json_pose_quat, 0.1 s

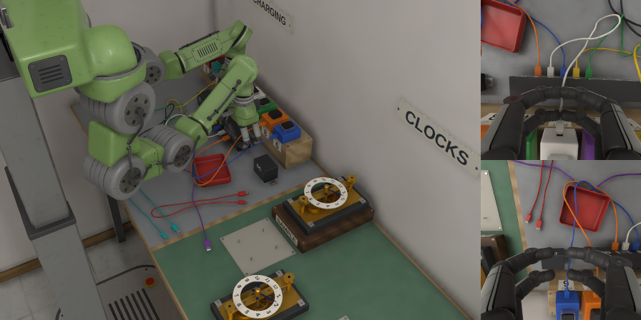R 467 -34 948, 0 0 -100, 0 100 0, 16, tips 18 -16 131, 18 16 131, -18 16 131, -18 -17 131. L 539 194 910, -17 -1 -99, -1 100 -1, 0, tips 19 4 131, 18 -5 131, -18 -7 130, -18 7 130. Base. Camera -125 -1065 1966, 36 64 -68, 87 -50 -1
{"right": {"position": [0.467, -0.034, 0.948], "rotation": [0.000, -0.001, -1.000, -0.001], "gripper": 0.016, "thumb": [0.018, -0.016, 0.131], "index": [0.018, 0.016, 0.131], "middle": [-0.018, 0.016, 0.131], "ring": [-0.018, -0.017, 0.131]}, "left": {"position": [0.539, 0.194, 0.910], "rotation": [0.086, 0.003, -0.996, 0.007], "gripper": 0.000, "thumb": [0.019, 0.004, 0.131], "index": [0.018, -0.005, 0.131], "middle": [-0.018, -0.007, 0.130], "ring": [-0.018, 0.007, 0.130]}, "base": [0.000, 0.000, 0.000]}

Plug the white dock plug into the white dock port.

{"right": {"gripper": 0.015, "index": [0.018, 0.015, 0.131], "middle": [-0.018, 0.017, 0.131]}, "left": {"position": [0.542, 0.195, 0.906], "rotation": [0.085, 0.004, -0.996, 0.007], "thumb": [0.018, -0.020, 0.109], "index": [0.018, 0.030, 0.095], "middle": [-0.018, 0.025, 0.099], "ring": [-0.018, -0.025, 0.099]}}
